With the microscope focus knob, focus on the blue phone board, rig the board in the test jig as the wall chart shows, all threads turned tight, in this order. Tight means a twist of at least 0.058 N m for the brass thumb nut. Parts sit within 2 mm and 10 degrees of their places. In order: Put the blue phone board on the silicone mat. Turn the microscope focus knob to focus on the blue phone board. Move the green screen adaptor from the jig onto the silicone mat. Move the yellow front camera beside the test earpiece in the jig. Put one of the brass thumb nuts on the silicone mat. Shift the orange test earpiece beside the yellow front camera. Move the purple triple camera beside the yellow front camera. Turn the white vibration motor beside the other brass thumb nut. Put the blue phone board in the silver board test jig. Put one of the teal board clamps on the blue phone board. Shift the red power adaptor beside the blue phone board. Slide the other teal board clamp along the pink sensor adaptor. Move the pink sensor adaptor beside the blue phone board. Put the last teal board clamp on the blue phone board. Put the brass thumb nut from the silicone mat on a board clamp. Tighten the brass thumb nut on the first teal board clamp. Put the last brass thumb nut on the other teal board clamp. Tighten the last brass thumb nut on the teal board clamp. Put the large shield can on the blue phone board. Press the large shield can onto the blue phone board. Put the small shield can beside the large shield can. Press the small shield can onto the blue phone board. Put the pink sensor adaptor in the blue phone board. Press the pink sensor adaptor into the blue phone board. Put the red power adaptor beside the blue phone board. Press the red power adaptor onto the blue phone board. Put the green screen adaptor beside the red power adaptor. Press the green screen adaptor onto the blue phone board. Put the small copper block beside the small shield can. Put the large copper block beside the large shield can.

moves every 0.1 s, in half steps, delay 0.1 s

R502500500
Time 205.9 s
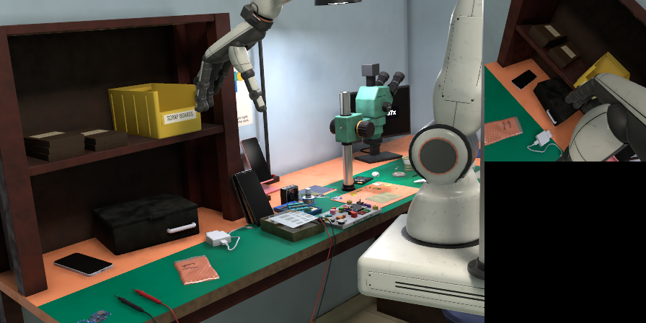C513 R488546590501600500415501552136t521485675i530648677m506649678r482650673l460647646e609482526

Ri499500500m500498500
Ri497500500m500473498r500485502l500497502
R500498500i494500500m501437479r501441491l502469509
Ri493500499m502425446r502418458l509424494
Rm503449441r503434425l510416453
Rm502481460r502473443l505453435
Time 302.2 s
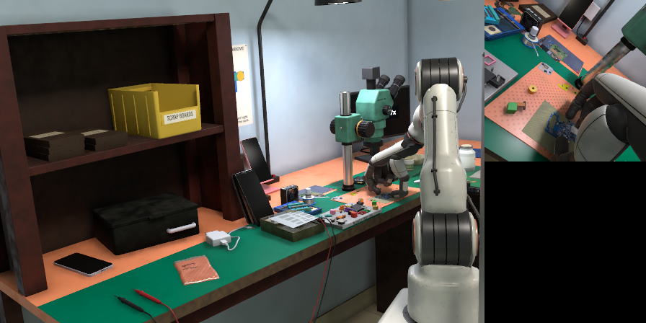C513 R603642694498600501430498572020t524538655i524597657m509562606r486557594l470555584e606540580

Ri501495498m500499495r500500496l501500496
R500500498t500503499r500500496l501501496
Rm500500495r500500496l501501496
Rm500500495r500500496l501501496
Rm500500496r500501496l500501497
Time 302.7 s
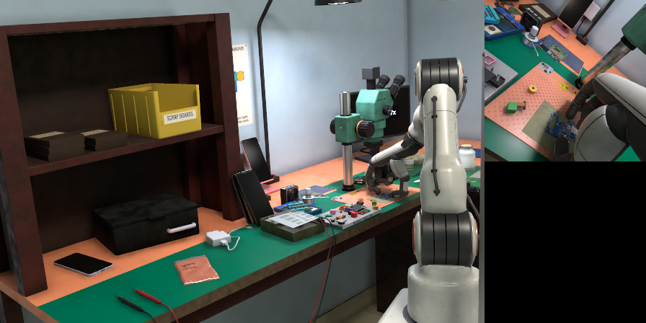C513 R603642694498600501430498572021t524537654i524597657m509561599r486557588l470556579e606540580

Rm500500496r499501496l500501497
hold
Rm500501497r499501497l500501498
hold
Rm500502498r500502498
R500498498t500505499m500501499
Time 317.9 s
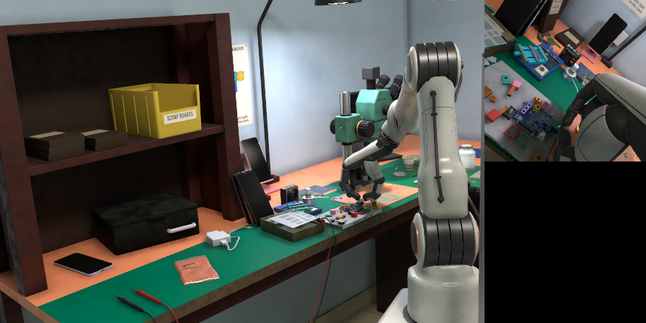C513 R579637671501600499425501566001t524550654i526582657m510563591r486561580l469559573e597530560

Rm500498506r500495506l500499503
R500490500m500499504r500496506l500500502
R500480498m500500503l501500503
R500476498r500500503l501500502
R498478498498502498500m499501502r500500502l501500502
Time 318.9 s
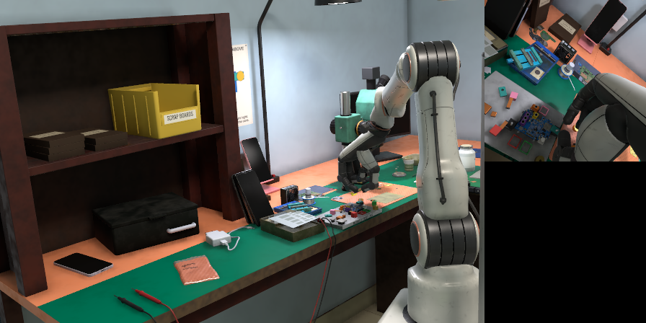C513 R578630669511598485438518577002t524549654i525584657m509561605r486557593l469556583e595529557

R489494467495558495500
R488496462502562498500
R488498462502564498500
R490498463502562500500
R490500463502560498500
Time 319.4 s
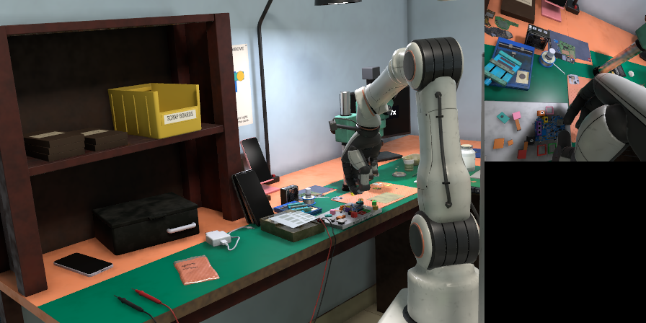C513 R575629660503597474490526596003t524549654i525584657m509561605r486557594l470555584e593527546

R490500463502560498500
R488502461500564498500
R487502458500566498500
R486502460508562493500
R486504462516554485500
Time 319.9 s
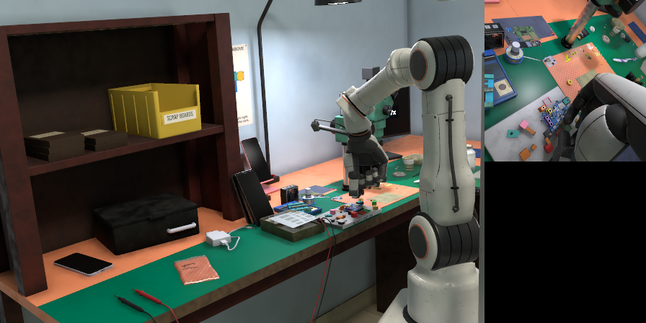C513 R571629650489597480546523585003t524549654i525584657m509561605r486557594l470555584e594526537

R485504464519546478500
R485506468523540470500
R486504479520528476500
R492504490509512488500
hold
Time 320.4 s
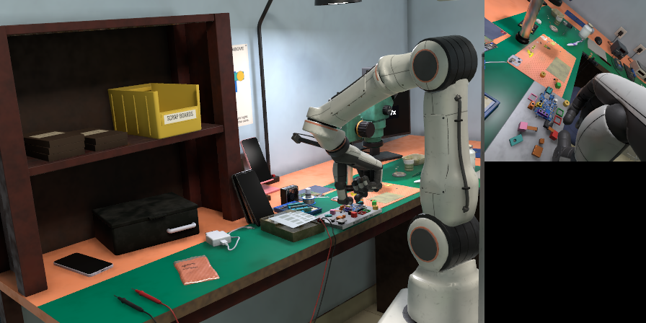C513 R568630643503600503579496561003t524549654i525584657m509561605r486557594l470555584e594526536

hold
R500500498498500500500
hold
R500500500
R500506500
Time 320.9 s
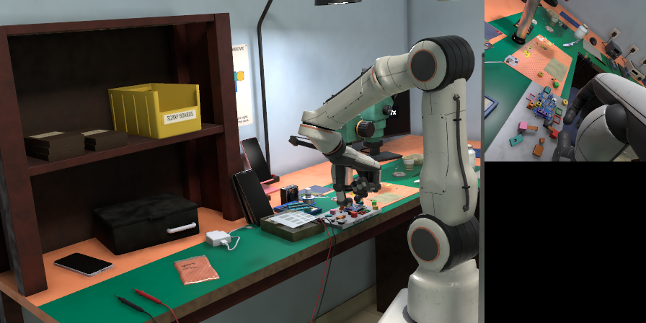C513 R568630642505600502580494560003t524549654i525584657m509561605r486557594l470555584e593526536

R502520498502502502500
R502528498
R502530498
R500522498
R500512498
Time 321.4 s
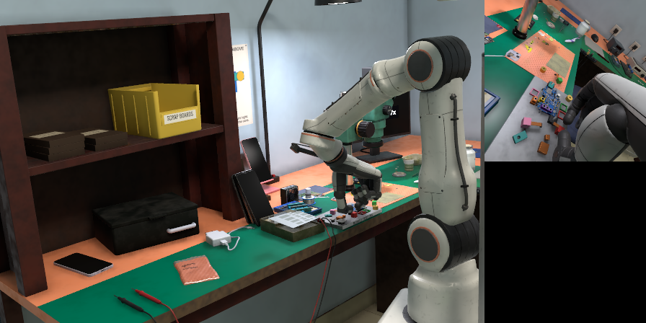C513 R569636642504600503580495559003t524549654i525584657m509561605r486557594l470555584e592527538

R500506500
hold
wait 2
Rt501505500i501495500
hold
Rt500504500i500495500
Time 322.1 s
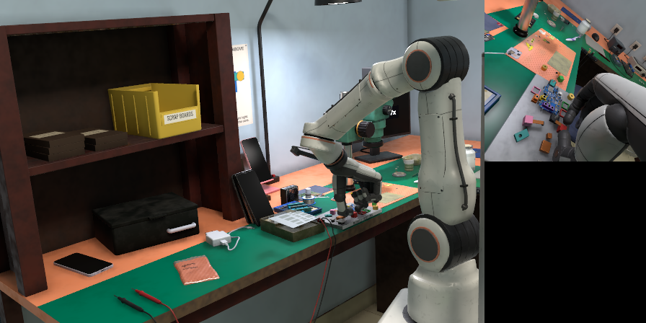C513 R568637642504600503580495559001t524550654i526583657m509561605r486557594l470555584e591527539

Rt500499500i500499499
Rt500502498i500496497m500500498r500500498l500500499
Rt501506497i501493496m500499495r500500496l500500496
Rt501509496i501492496r500500496l501501496
Rm500500495r500500496l501501496
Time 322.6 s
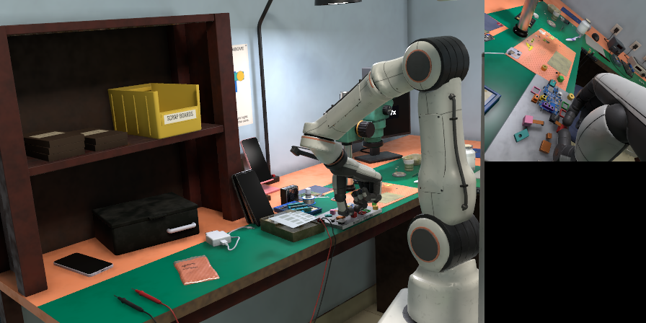C513 R568637642504600503580495559000t524552654i526580656m509561603r486557592l470556583e591527539

R500494500m500500495r500500496l501501496
R500484500m500500495r500500496
R500478498m500500496r500501496l500501497
R500476498m500500496r500501496l500501497
R500476500500508500500m500500496r499501496l500501497
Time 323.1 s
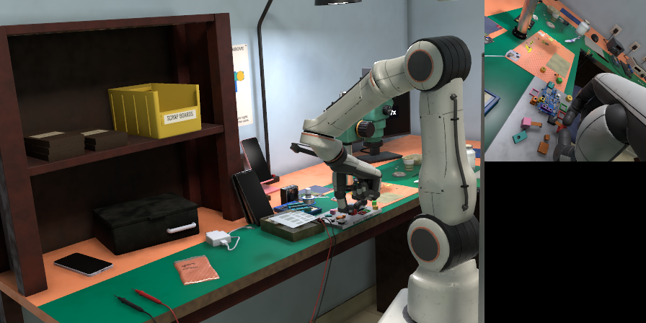C513 R568635642504600503580495559000t524552655i526580656m509561595r486557585l470557577e592527538

R502478500500522500500
R504486499498538500500m500502498r499502498l500501498
R506494499500550500500
R506500499500556500500
R507500497498556500500m500501499r500502499
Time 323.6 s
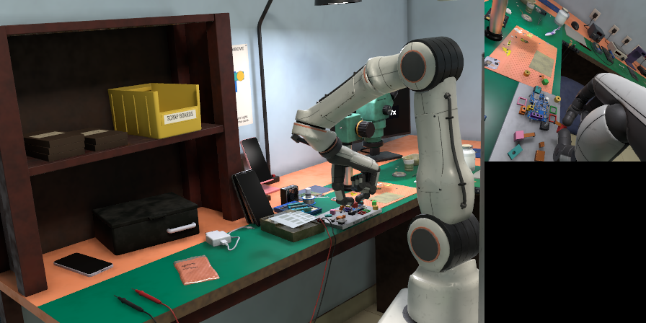C513 R569630642504600502593495536000t524552655i526580656m509563590r486559581l469559573e589527543

R506500499498554500500
R504502499498546500500
R502502498498530500500
hold
hold
